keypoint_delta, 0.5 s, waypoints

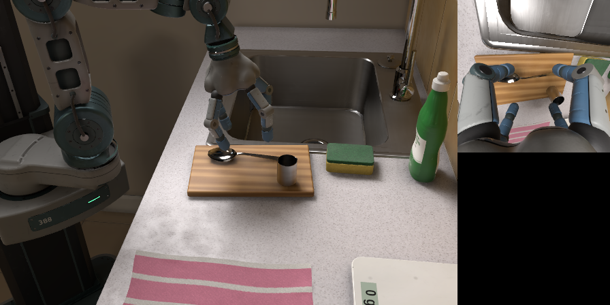R 13 553 865, 22 97 -12, 65 -23 -72, 103, tips 0 -61 158, 60 0 158, 0 60 158, -60 0 158. Camera 1549, -2 58 82, 100 4 0

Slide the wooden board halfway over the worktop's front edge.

R513499500497500507509498504t500498500i503500500m500503500r497500500
